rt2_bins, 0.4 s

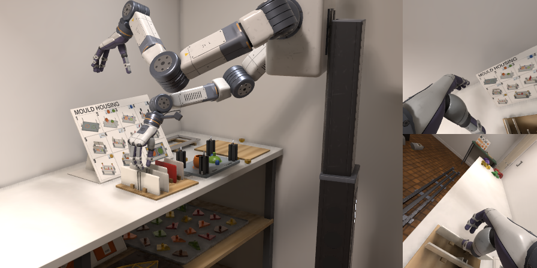R 532 159 111, 0 0 -100, 32 95 0, 22, tips 15 28 125, 24 66 125, 6 65 125, -10 40 66, -22 39 59. L 670 100 428, 0 0 -100, -100 5 0, 96, tips 15 12 123, 21 -106 124, 4 -106 125, -13 -107 122, -28 -104 102. Base. Camera -283 1721 666, 35 -90 -25, -93 -36 0

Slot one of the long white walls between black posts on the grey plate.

0 128 125 108 128 128 128 196 128 128 128 128 128 128 128 128 128 128 128 128 128 128 128 128 128 128 128 128 128 0 128 128 128 128 128 128 128 128 128 128 128 128 128 128 128 128 128 128
